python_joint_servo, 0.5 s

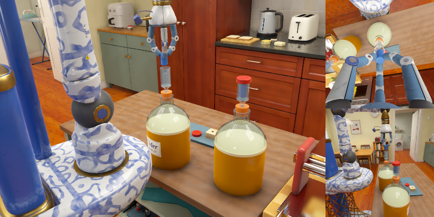R joints 0 -9 10 106 2 83 -46, 361 62 1237, 0 0 -100, 56 83 0, 17, tips 0 -17 146, 15 9 146, -14 8 147. Torso joints 593. Base. Camera -231 -695 1467, 55 73 -41, 78 -62 -6
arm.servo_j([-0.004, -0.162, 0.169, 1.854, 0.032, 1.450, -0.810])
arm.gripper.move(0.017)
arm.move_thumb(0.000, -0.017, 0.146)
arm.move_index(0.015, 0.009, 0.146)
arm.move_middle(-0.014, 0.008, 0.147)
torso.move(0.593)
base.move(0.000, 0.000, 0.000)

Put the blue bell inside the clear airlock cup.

arm.servo_j([-0.003, -0.156, 0.167, 1.882, 0.027, 1.422, -0.813])
arm.gripper.move(0.002)
arm.move_thumb(0.000, -0.013, 0.144)
arm.move_index(0.010, 0.005, 0.144)
arm.move_middle(-0.008, 0.005, 0.144)
